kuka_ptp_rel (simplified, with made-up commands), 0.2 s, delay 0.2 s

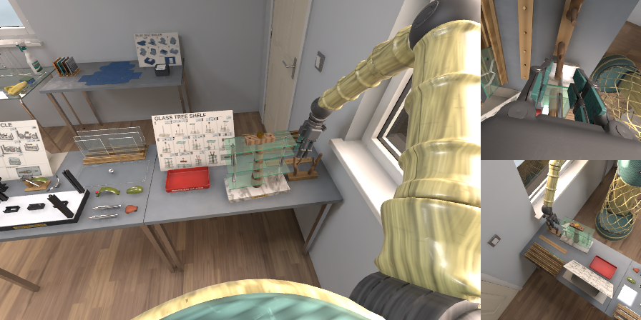R joints 125 42 -2 84 -17 -41 -97, 723 -591 191, 1 21 -98, -96 26 5, 40. Torso joints 810. Base. Head -23 45. Camera 126 -33 893, 65 -27 -71, -38 -92 0

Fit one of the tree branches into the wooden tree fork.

PTP_REL {A1 -0.10, A2 -0.01, A3 0.07, A4 -0.11, A5 0.02, A6 -0.05, A7 -0.01}
